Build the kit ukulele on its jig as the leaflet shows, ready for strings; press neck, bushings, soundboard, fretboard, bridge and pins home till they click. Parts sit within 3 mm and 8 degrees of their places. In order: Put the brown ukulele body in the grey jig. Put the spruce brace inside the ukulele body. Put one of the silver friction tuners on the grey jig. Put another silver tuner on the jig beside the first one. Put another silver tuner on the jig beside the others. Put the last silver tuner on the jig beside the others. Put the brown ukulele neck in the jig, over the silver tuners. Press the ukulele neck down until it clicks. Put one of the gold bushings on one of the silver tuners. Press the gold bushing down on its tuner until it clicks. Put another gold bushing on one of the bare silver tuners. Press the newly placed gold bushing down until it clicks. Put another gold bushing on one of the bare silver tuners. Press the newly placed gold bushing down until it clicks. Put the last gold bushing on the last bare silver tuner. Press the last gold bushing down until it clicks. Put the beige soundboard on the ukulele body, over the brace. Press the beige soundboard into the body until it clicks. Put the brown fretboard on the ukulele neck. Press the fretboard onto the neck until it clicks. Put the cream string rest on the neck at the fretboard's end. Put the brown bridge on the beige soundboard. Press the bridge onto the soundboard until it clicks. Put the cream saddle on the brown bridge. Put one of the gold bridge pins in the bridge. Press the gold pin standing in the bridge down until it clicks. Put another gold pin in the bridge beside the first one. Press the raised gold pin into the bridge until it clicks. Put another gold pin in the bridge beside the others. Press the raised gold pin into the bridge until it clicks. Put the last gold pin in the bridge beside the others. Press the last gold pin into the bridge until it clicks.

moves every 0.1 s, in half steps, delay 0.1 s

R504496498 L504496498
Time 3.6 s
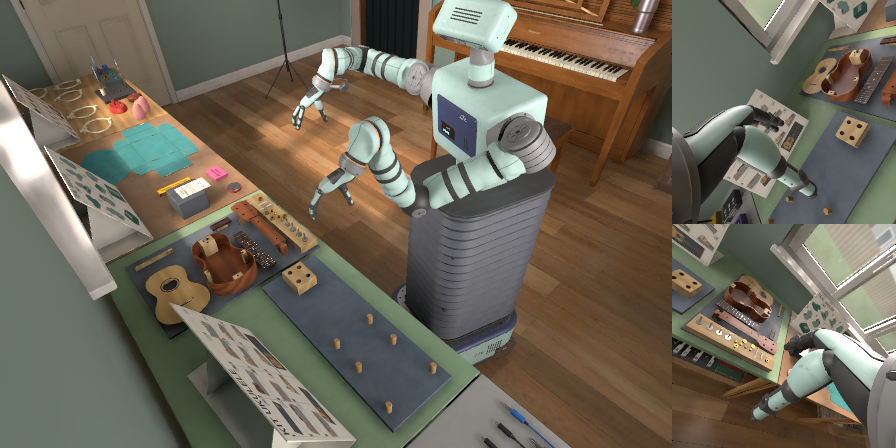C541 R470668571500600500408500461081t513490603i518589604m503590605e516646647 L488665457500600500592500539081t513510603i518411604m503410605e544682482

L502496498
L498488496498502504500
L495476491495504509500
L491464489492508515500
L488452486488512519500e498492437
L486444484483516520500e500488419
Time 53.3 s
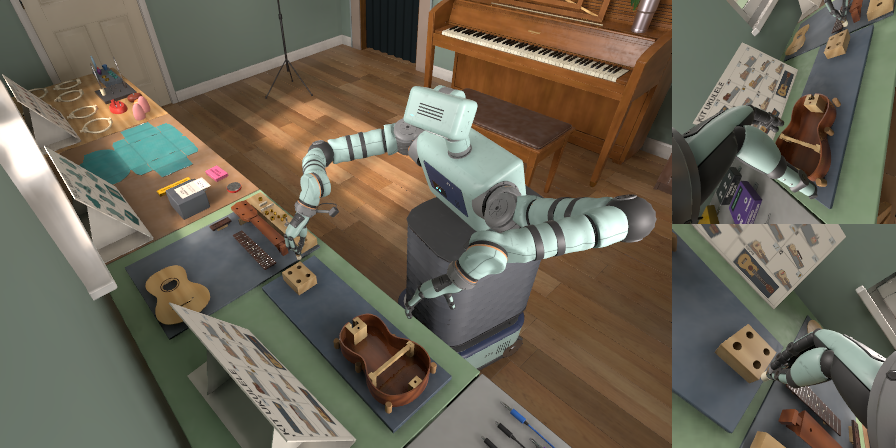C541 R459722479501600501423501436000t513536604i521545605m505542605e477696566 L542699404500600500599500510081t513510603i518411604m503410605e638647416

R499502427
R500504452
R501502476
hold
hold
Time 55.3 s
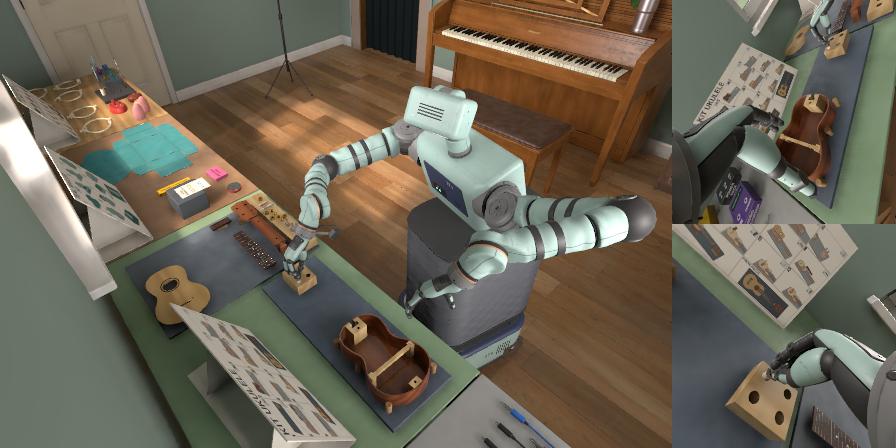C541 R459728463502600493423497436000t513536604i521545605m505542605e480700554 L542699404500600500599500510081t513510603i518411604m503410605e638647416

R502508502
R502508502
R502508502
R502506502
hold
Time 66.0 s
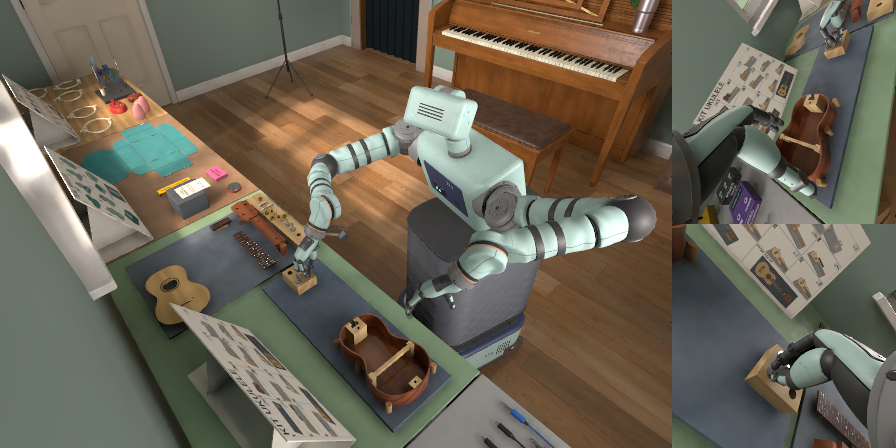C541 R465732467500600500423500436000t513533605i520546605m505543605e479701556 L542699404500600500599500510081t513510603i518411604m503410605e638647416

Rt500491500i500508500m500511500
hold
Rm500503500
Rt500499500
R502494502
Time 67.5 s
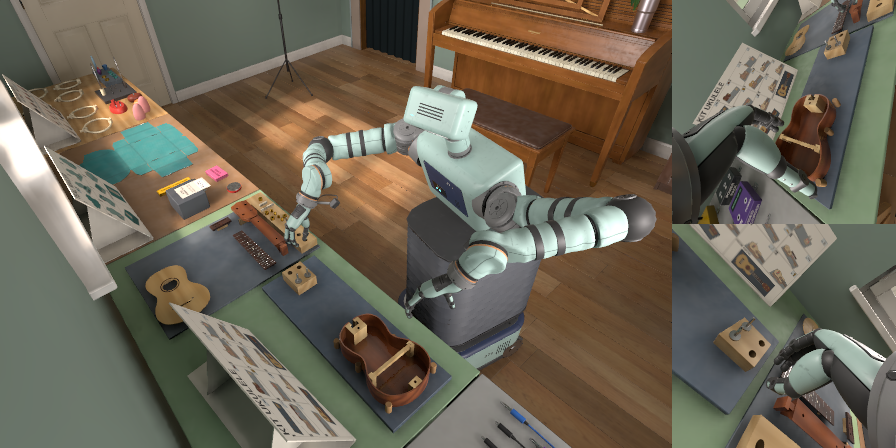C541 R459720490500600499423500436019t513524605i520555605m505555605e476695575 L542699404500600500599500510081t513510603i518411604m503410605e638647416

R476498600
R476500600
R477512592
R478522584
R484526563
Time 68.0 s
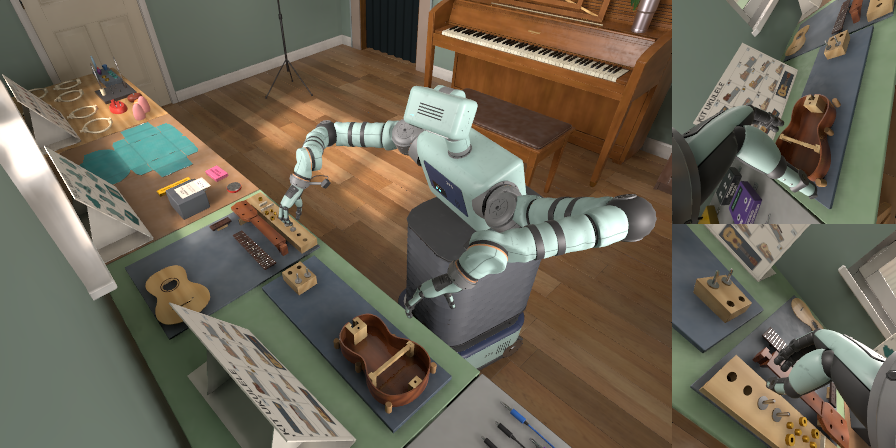C541 R452722516500600500423500436019t513524605i520555605m505555605e481695601 L542699404500600500599500510081t513510603i518411604m503410605e638647416

R491526539
R496516520500500500500
hold
hold
R502512500
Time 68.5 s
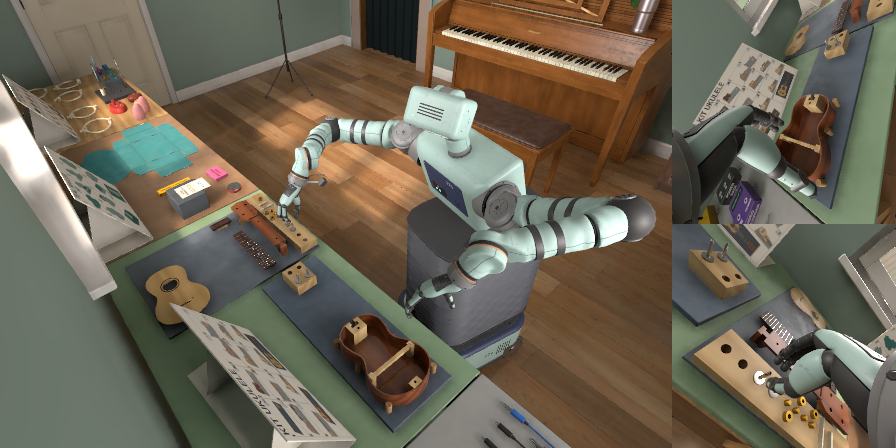C541 R450727524500600500423500436019t513524605i520555605m505555605e485696610 L542699404500600500599500510081t513510603i518411604m503410605e638647416

R500526500
R500528500
R502524500
R502522502
R502518502
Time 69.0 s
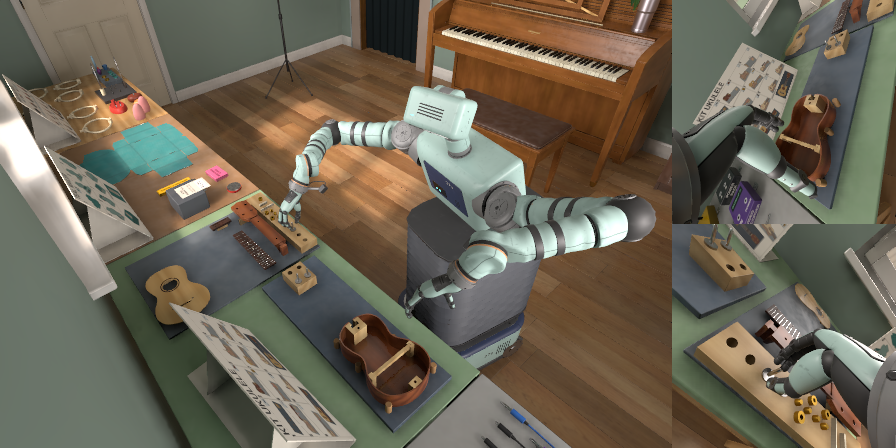C541 R450734523500600500423500436019t513524605i520555605m505555605e486699610 L542699404500600500599500510081t513510603i518411604m503410605e638647416

R502510500
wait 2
R502496502
Rt500503500i500497500m500498500
Rt500506500i500495500m500495500
R500496502i500494500
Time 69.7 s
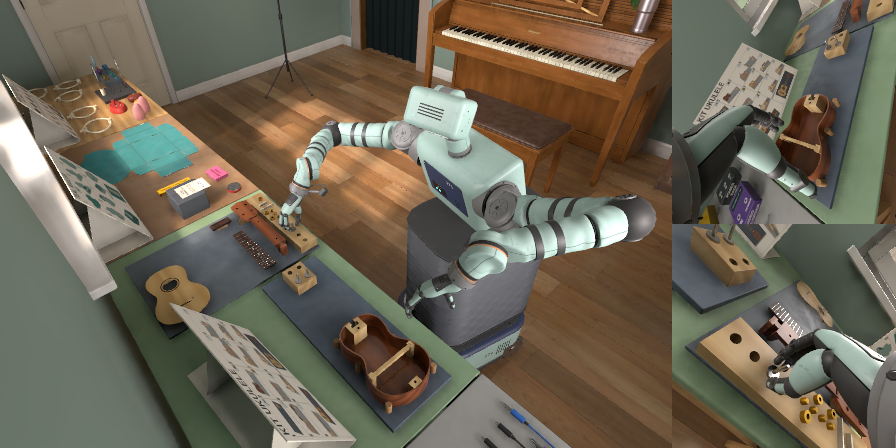C541 R450736523500600500423500436018t513524605i520555605m505555605e486701611 L542699404500600500599500510081t513510603i518411604m503410605e638647416

Rt500505500i500494500m500495500
Rt500505500i500494500m500495500
R502496500t500505500i500494500m500495500
Rt500505500i500494500m500495500
Rm500495500
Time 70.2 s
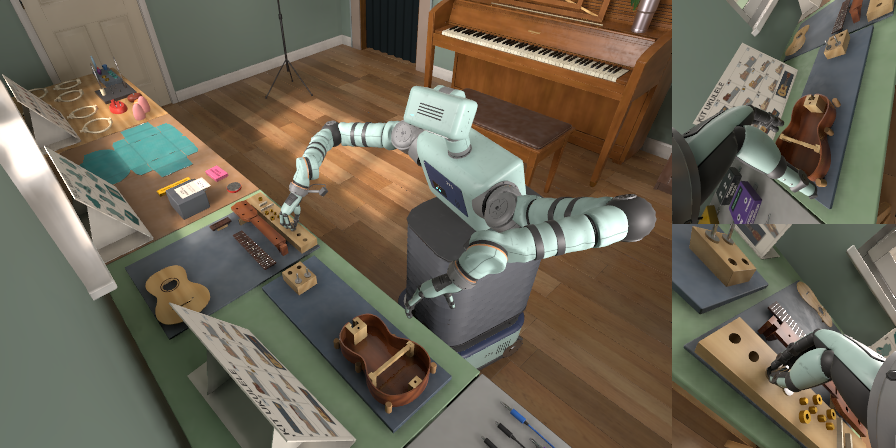C541 R449736523500600500423500436002t513532605i520546606m505547605e486700610 L542699404500600500599500510081t513510603i518411604m503410605e638647416

Rt500502499i499498499m500500499
hold
hold
Rt500503499i500498499m500499500
hold
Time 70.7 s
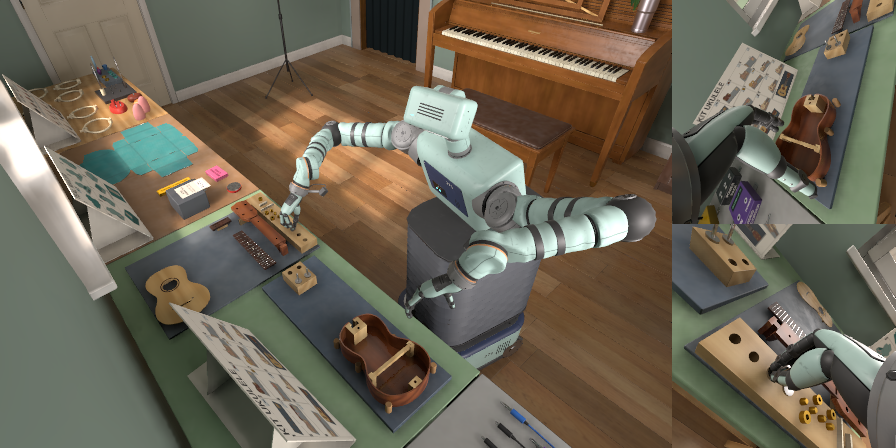C541 R449736523500600500423500436000t513534604i520544606m505545604e486700610 L542699404500600500599500510081t513510603i518411604m503410605e638647416

hold
R502484502
R502470502
R502462500i499498500
R502460496
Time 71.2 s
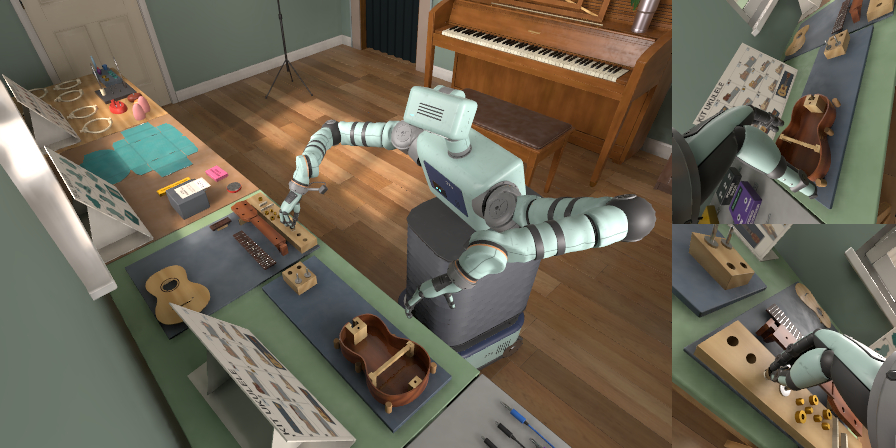C541 R449733523500600500423500436000t512534604i520543605m505545605e486699610 L542699404500600500599500510081t513510603i518411604m503410605e638647416

R503456476
R502454454
R503468428
R505486412
R506494404
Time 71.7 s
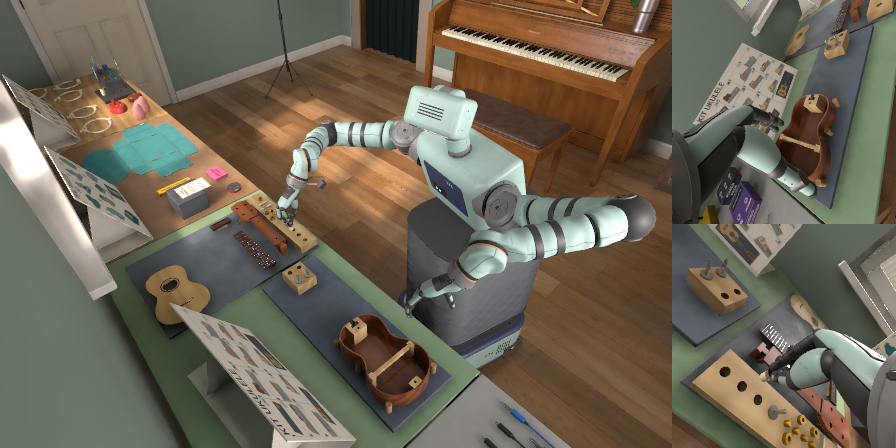C541 R450723513500600500423500436000t512534604i520543606m505545605e481696600 L542699404500600499599500510081t513510603i518411604m503410605e638647416

R506496402
R506496404
R505496406
R507498408
R506500416
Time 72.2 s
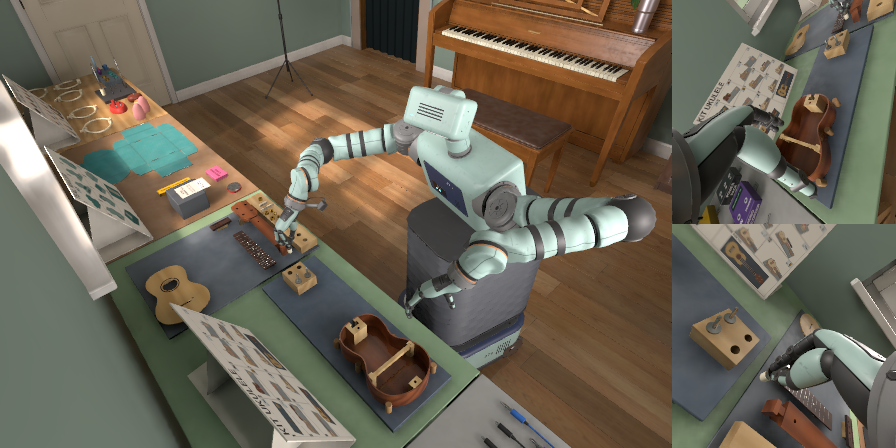C541 R451722486501600500423501436000t512534604i520543606m505545605e476697573 L542699404500600499599500510081t513510603i518411604m503410605e638647416

R504502436
R503504458
R502502480
hold
R500498502
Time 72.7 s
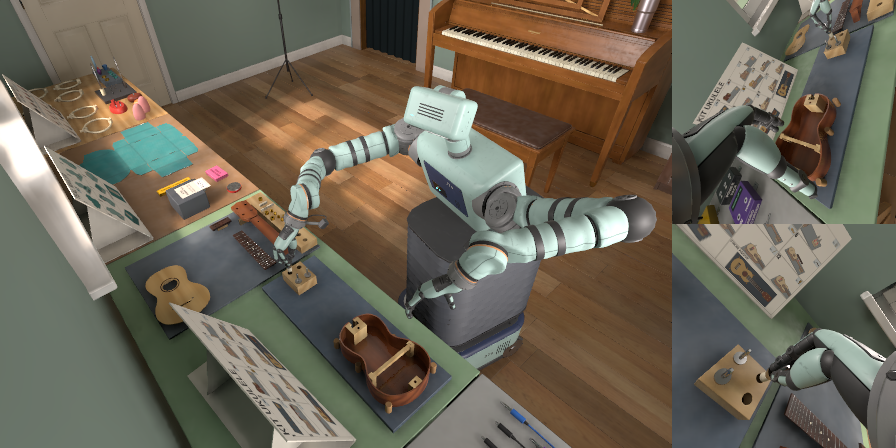C541 R452724470500600500423501436000t512534604i520543606m505545605e478697558 L542699404500600500599500510081t513510603i518411604m503410605e638647416

hold
R502498502
R503500504498498504500
R503504506495498505500
R501506506496500502500
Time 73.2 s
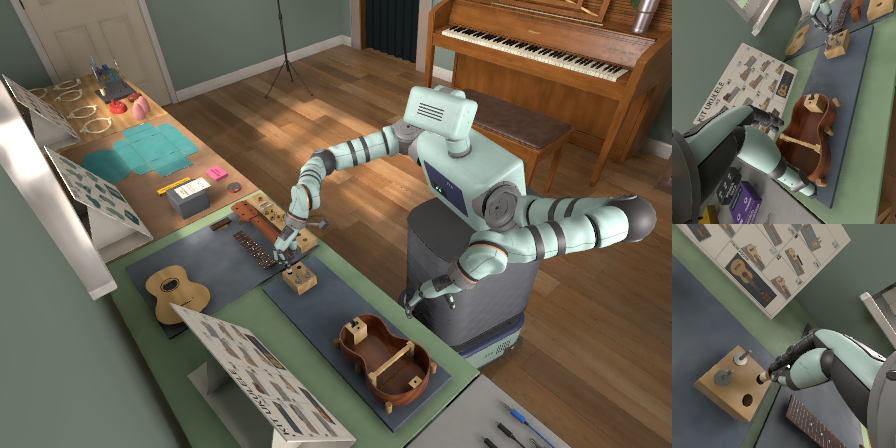C541 R452724470499600499424499436000t512534604i520543606m505545605e478697559 L542699404500600500599500510081t513510603i518411604m503410605e638647416

R500508504
R502508502
R502508502
R502508502
R502508504
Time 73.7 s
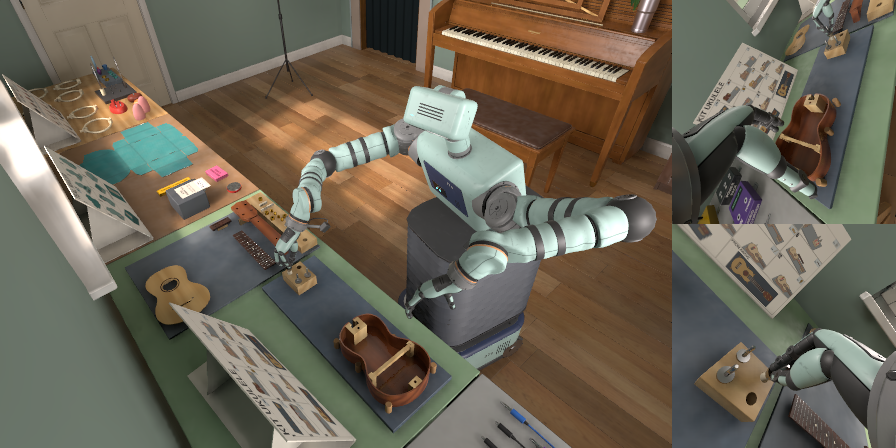C541 R452727471498600497424497436000t512534604i520543606m505545605e478700560 L542699404500600500599500510081t513510603i518411604m503410605e638647416

R502508504
R502508502
R502508502
R502508502
R502508502
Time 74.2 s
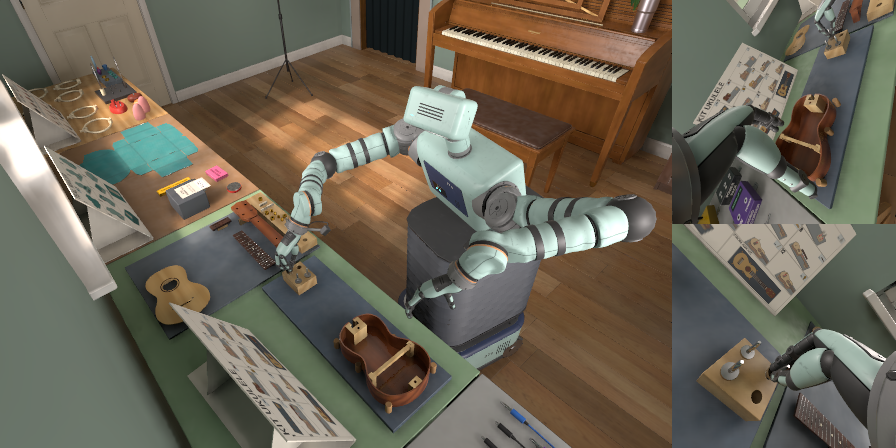C541 R452730471498600498424497436000t512534604i520543606m505545605e478701560 L542699404500600500599500510081t513510603i518411604m503410605e638647416

R500504502
hold
hold
hold
Rt501501500i500500499m500501500
Rt500496500i501508501m500505500
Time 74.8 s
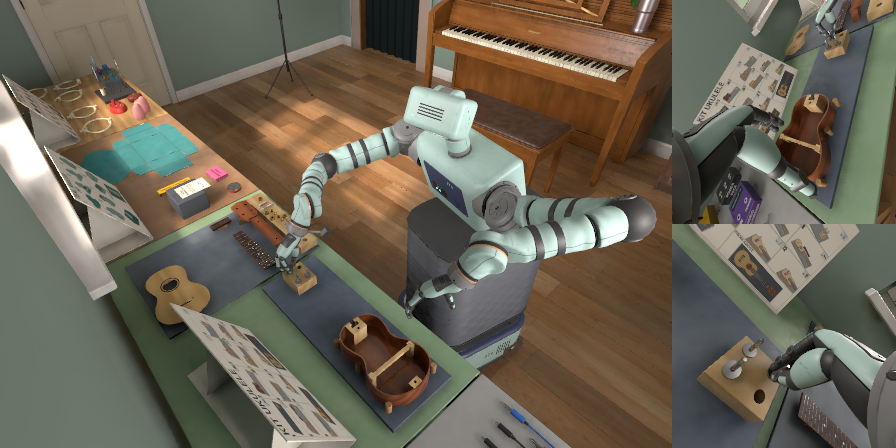C541 R451732471498600497424497436000t512534604i520543606m505545605e479702560 L542699404500600500599500510081t513510603i518411604m503410605e638647416

Rt500491500i501510500m500509500
Rt500490500i500510500m500509500
Rt500493500i499507499
hold
Ri500501500
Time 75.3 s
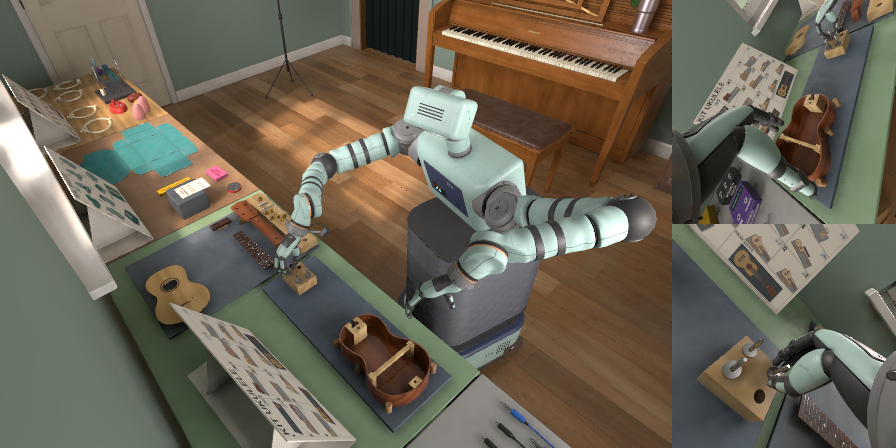C541 R451732471498600497424497436016t512525604i520553605m505554605e479702560 L542699404500600500599500510081t513510603i518411604m503410605e638647416

hold
R502486502
R502470502
R501456508
R500446518
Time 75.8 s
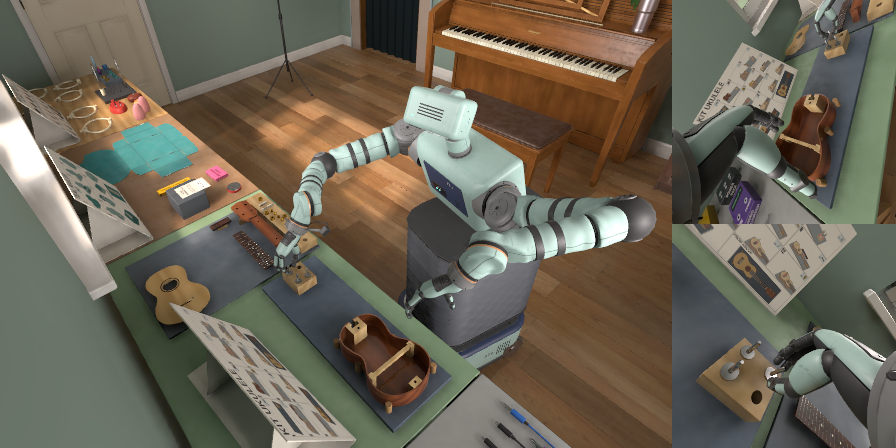C541 R451729471498600498424497436018t512524604i520554605m505555605e478701560 L542699404500600500599500510081t513510603i518411604m503410605e638647416

R497454544
R493470574502500500500
R489484593
R488494601502500498500
R489498603
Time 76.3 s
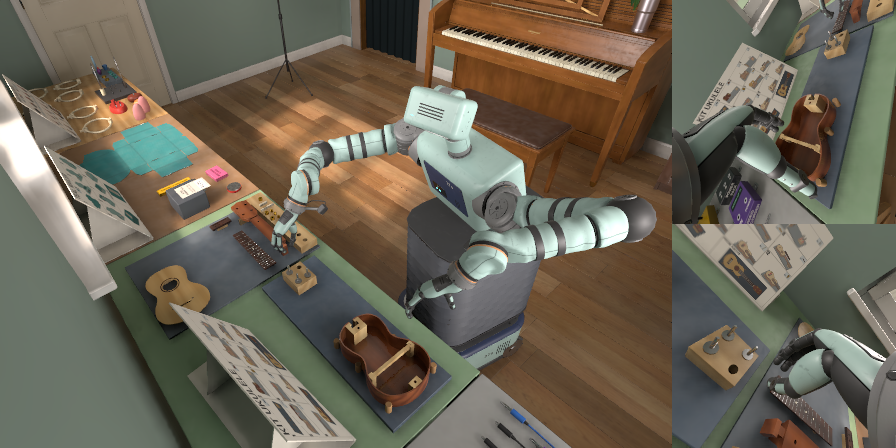C541 R450720485498600498424497436018t512524604i520554605m505555605e476697573 L542699404500600500599500510081t513510603i518411604m503410605e638647416

R489498603
R487498603502500496500
R487498603
R488506599e528500582
R491518594
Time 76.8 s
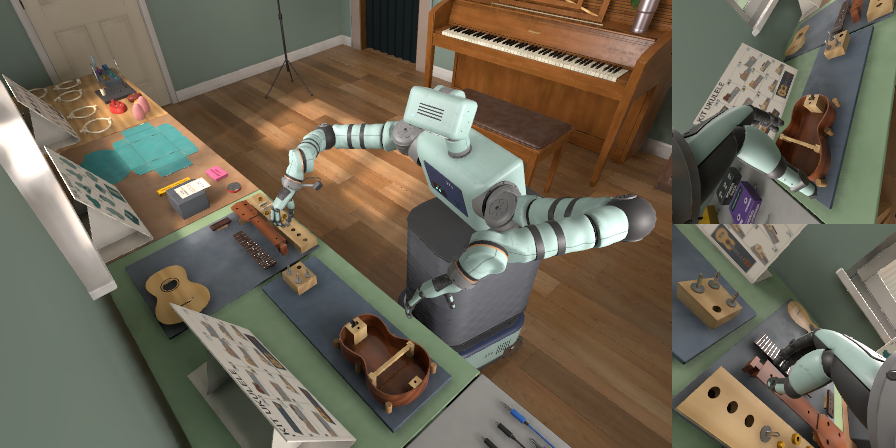C541 R446720513499600499424499435018t512524604i520554605m505555605e480695599 L542699404500600500599500510081t513510603i518411604m503410605e638647416

R491526573502500498500
R494528550
R499520528
R501508510
hold
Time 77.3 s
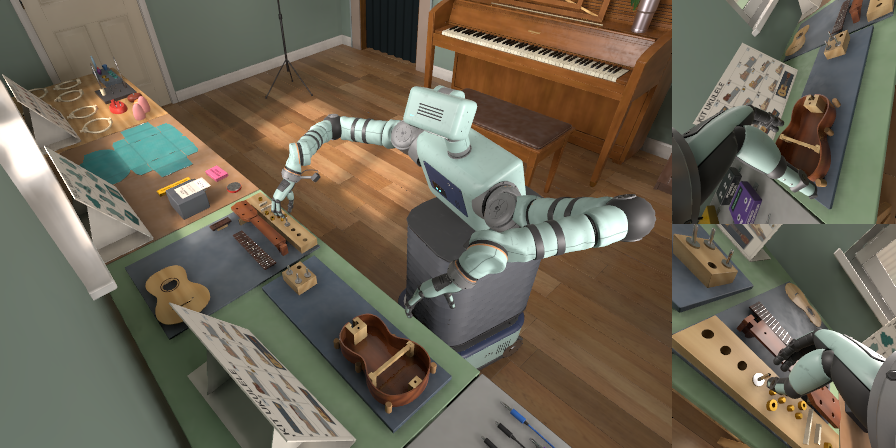C541 R444726530500600500424500435018t512524604i520554605m505555605e487695614 L542699404500600500599500510081t513510603i518411604m503410605e638647416

hold
R502498500
R502510500
R502524500
R502528500
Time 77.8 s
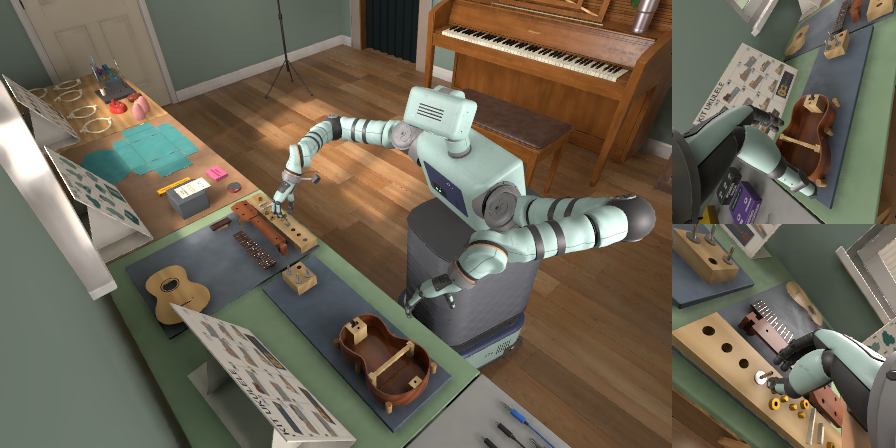C541 R444729530500600500424500435018t512524604i520554605m505555605e487696614 L542699404500600500599500510081t513510603i518411604m503410605e638647416

R502524500
R502522500500502500500
R502518500
R502510502
hold
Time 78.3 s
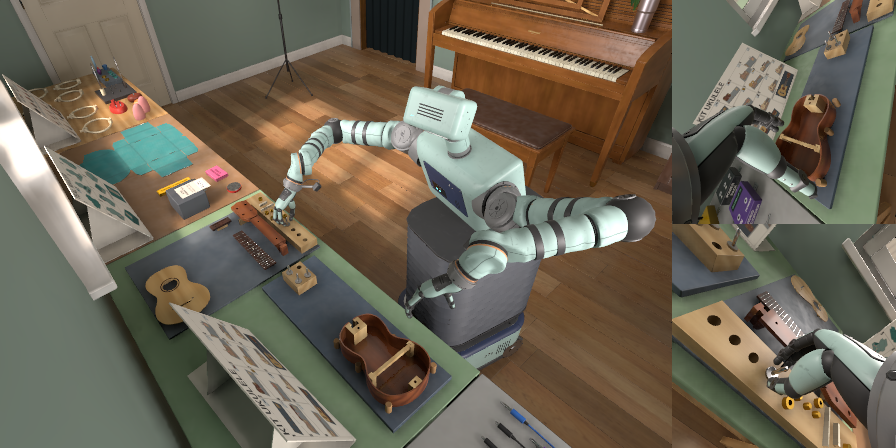C541 R444736530500600500423500436018t512524604i520554605m505555605e488700614 L542699404500600500599500510081t513510603i518411604m503410605e638647416

hold
R502496500
Rt500502500i500497500m500498500
Rt500505500i500495500m500496500
Ri500495500m500496500
R502496500t500504500i500494500m500495500
Rt500504500i500494500m500495500
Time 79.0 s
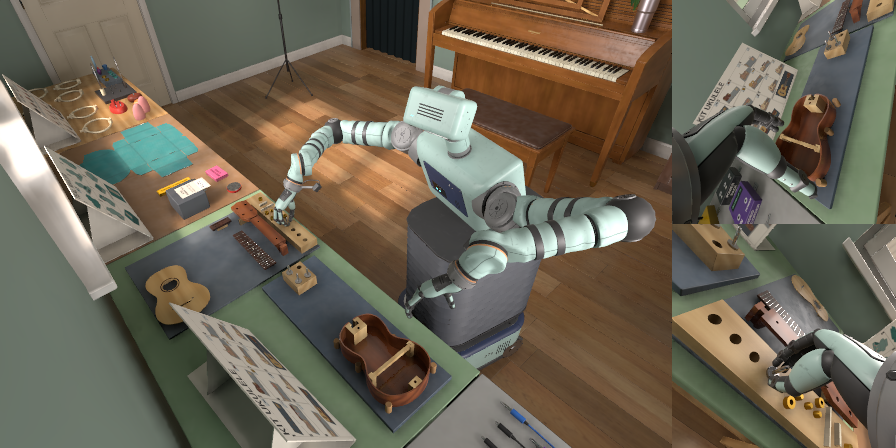C541 R444736530500600500423500436011t513528604i520550605m505552605e488700614 L542699404500600500599500510081t513510603i518411604m503410605e638647416

Rt500504500i500494500m500495500
Rt500504500i500495499m500495500
Rt500504500m500495500
Rt500504500m500496500
Rt500502499i499499500m500500499
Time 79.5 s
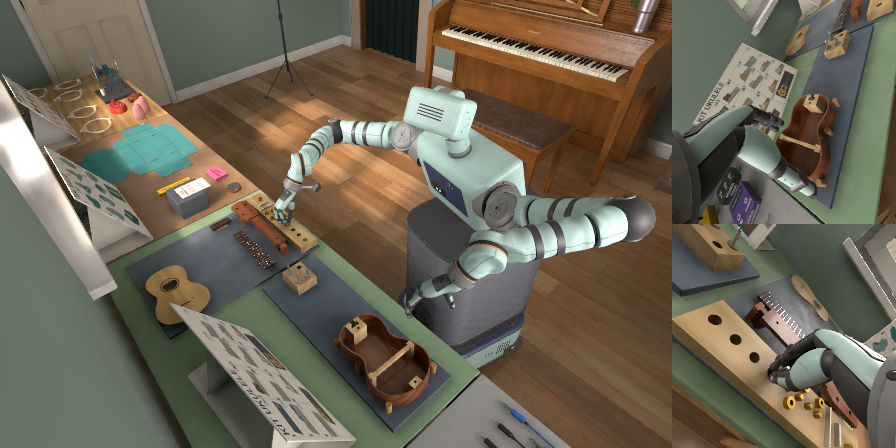C541 R444736530500600500423500436000t513532605i521543605m505545605e488700614 L542699404500600500599500510081t513510603i518411604m503410605e638647416

Rt500501499
hold
Rt500502500i500498500m500499500
R502494502m500498500
R502484502
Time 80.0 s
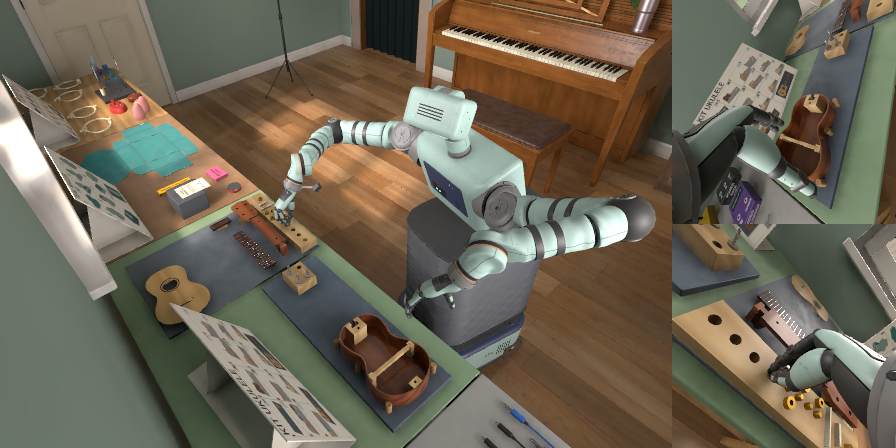C541 R444736530500600500423500436000t513533604i520543606m505545605e488700614 L542699404500600500599500510081t513510603i518411604m503410605e638647416

R502470500i499498499
R502462498t500503499i499498499m500498499
R503458492
R509454473
R514454449
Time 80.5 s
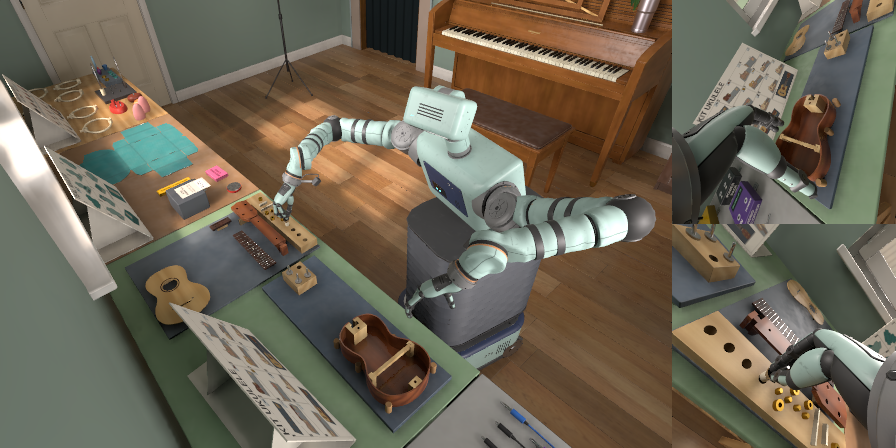C541 R444729529500600500423500436000t512534605i520542605m506544605e487696613 L542699404500600500599500510081t513510603i518411604m503410605e638647416

R519470426
R523488410
R526496404
R528498405
R528496405
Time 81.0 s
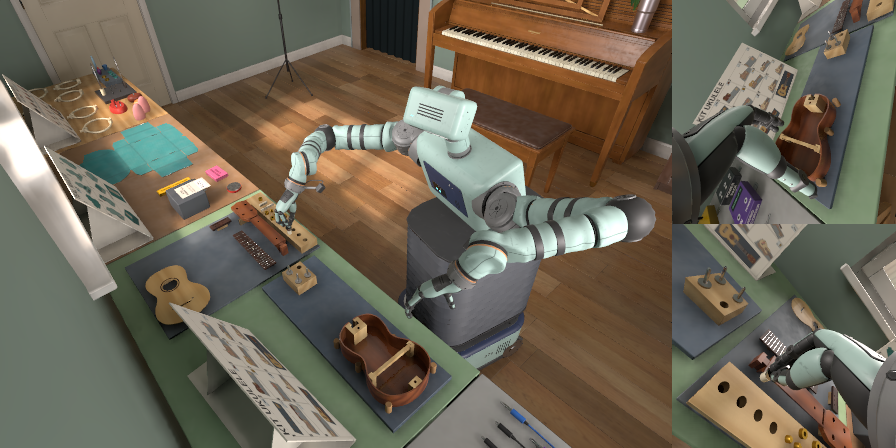C541 R449723508501600500423501436000t512534605i520542605m506544605e479697595 L542699404500600500599500510081t513510603i518411604m503410605e638647416

R526496404
R525496408
R524498416
R518502436
R513504457
